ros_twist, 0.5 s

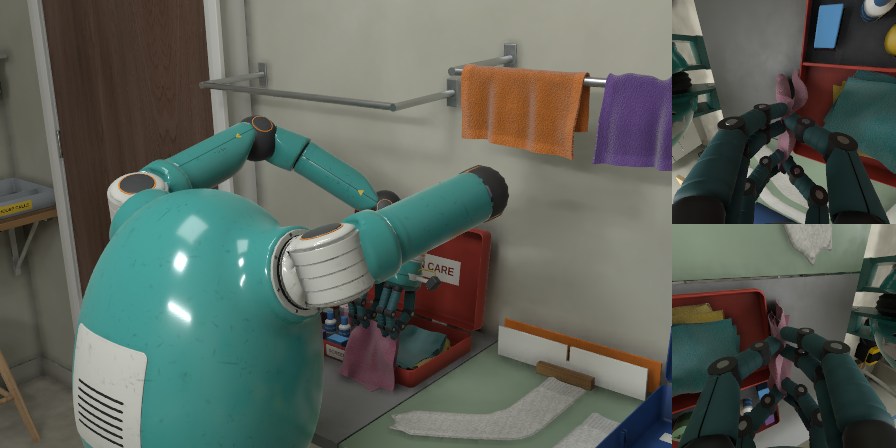R 410 -31 114, -37 3 -93, -93 -2 37, 0, tips 0 -12 145, 12 4 146, -12 1 147. L 413 46 116, -37 -4 -93, 93 0 -37, 0, tips 0 9 144, 12 -4 145, -12 -4 146. Base. Camera -799 -1033 846, 69 65 -31, 68 -73 -4

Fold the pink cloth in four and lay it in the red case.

right_twist: {linear: {x: 0.042, y: -0.001, z: -0.017}, angular: {x: 0.01, y: -0.10, z: -0.02}}
right_gripper: {position: 0.000}
right_thumb: {thumb_x: 0.000, thumb_y: 0.000, thumb_z: 0.000}
right_index: {index_x: 0.000, index_y: 0.000, index_z: 0.000}
right_middle: {middle_x: 0.000, middle_y: 0.000, middle_z: 0.000}
left_twist: {linear: {x: 0.043, y: 0.000, z: -0.016}, angular: {x: 0.01, y: -0.10, z: 0.02}}
left_gripper: {position: 0.000}
left_thumb: {thumb_x: 0.000, thumb_y: 0.000, thumb_z: 0.000}
left_index: {index_x: 0.000, index_y: 0.000, index_z: 0.000}
left_middle: {middle_x: 0.000, middle_y: 0.000, middle_z: 0.000}
cmd_vel: {linear: {x: 0.000, y: 0.000}, angular: {z: 0.000}}
